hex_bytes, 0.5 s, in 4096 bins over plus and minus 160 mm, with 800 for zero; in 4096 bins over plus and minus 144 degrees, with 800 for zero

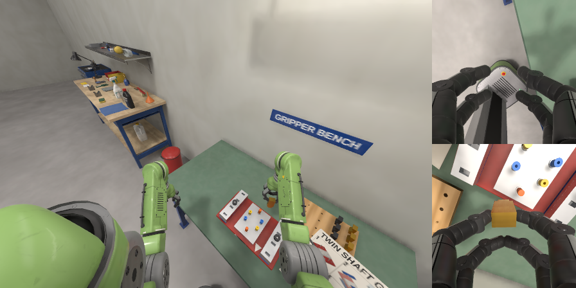R 281 666 382, 1 100 0, -97 1 25, 23, tips 19 -19 146, 18 20 146, -18 5 142, -18 -5 141. L -234 695 358, 0 100 0, 90 0 44, 33, tips 18 24 147, 18 -25 147, -18 -25 147, -18 25 146. Base. Camera 903, 0 64 77, 100 0 0

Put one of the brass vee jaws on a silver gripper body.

A03D9277A8017FF910EEC8008008008008008008008008008008008008037FD802800800800BE9800800800800800800800800800800800800800800800
